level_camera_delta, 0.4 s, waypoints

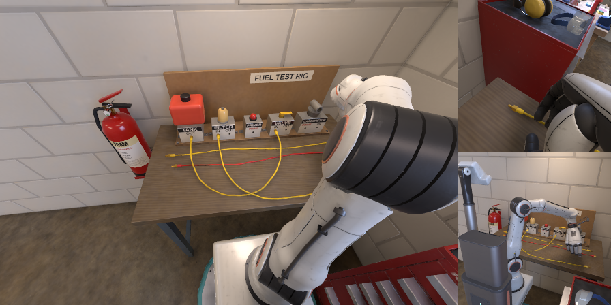R 494 481 389, 25 95 18, 28 11 -95, 13, tips 24 42 154, 25 91 156, 9 62 105, -14 57 94, -31 56 84. Base. Camera 1408, 0 73 68, 100 0 0

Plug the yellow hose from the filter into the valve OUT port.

R522516452498515498501t499499500i500500501m500500500r500500500l501501499 B500500500
